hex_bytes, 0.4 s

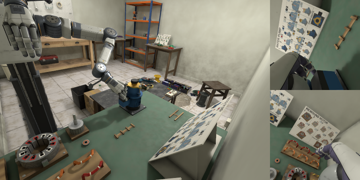R -354 108 462, 1 100 0, 59 0 -81, 96, tips 15 -12 123, 21 106 124, 4 106 125, -13 107 122, -28 104 102. L -47 421 661, 45 85 29, -67 10 73, 31, tips 13 -12 124, 16 -73 125, 6 -45 63, -10 -43 56, -22 -41 51. Base. Camera 537, 3 48 88, 100 -6 0

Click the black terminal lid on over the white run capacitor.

8008008008008008000008008008008008008008008008008008008008008008007EC7F17D88008008008C681983F8017F875E80380081E8628058098447F880682E800800800
